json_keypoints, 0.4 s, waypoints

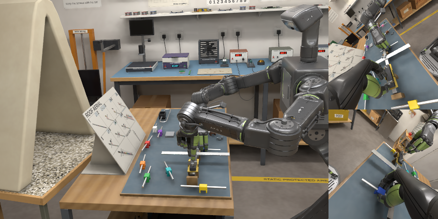R 442 32 40, 0 0 -100, -1 100 0, 15, tips 15 30 124, 24 61 125, 6 60 125, -10 40 65, -21 39 59. L 472 276 122, -1 0 -100, -18 98 0, 21, tips 15 -29 124, 24 -65 125, 6 -65 125, -10 -40 66, -21 -39 60. Base. Camera 378 1431 683, 15 -94 -31, -99 -14 -5
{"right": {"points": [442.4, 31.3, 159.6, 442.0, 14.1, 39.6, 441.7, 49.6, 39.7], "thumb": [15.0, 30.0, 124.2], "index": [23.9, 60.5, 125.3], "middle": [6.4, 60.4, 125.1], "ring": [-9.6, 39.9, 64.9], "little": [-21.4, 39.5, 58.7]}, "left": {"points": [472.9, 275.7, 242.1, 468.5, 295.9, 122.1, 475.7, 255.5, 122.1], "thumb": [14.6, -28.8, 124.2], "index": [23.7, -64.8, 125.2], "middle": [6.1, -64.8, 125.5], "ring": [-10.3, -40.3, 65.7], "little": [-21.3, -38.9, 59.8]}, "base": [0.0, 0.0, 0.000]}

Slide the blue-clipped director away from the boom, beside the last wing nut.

{"right": {"points": [424.7, 13.4, 159.5, 424.2, 3.6, 39.4, 424.0, 24.1, 39.5], "thumb": [17.2, 55.4, 114.7], "index": [21.8, 48.8, 121.0], "middle": [5.7, 49.5, 119.9], "ring": [-9.5, 39.9, 60.7], "little": [-20.4, 39.5, 55.7]}, "left": {"points": [472.2, 276.1, 242.1, 468.7, 296.4, 122.0, 475.6, 255.1, 122.1], "thumb": [14.5, -28.9, 124.2], "index": [23.7, -64.2, 125.1], "middle": [6.0, -65.4, 124.7], "ring": [-10.3, -40.2, 65.8], "little": [-21.2, -39.0, 59.4]}, "base": [0.1, -0.1, 0.000]}
